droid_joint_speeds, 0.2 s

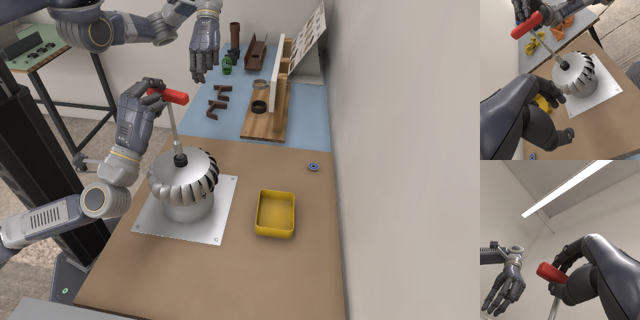R joints 21 22 -52 96 141 -51 -95, 379 112 358, 0 100 0, -1 0 100, 17, tips 15 29 124, 24 61 126, 7 61 125, -10 43 56, -22 42 51. L joints 89 75 -57 103 114 -104 -49, 335 338 290, 0 0 -100, -34 94 0, 42, tips 15 -18 124, 24 -75 126, 6 -75 125, -10 -40 66, -22 -39 60. Torso joints 555. Base. Camera 768 -279 665, -33 65 -69, 89 45 0

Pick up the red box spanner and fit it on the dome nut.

[-0.04, 0.09, 0.03, -0.17, 0.09, -0.22, 0.03, 0.98, 0.000, 0.000, 0.000, 0.000, 0.000, 0.000, 0.000, 0.000, 0.000, 0.000, 0.000, 0.000, 0.000, 0.000, 0.000, 0.00, 0.00, 0.00, 0.00, 0.00, 0.00, 0.00, 0.57, 0.000, 0.000, 0.000, 0.000, 0.000, 0.000, 0.000, 0.000, 0.000, 0.000, 0.000, 0.000, 0.000, 0.000, 0.000, 0.000, 0.000, 0.000, 0.00]
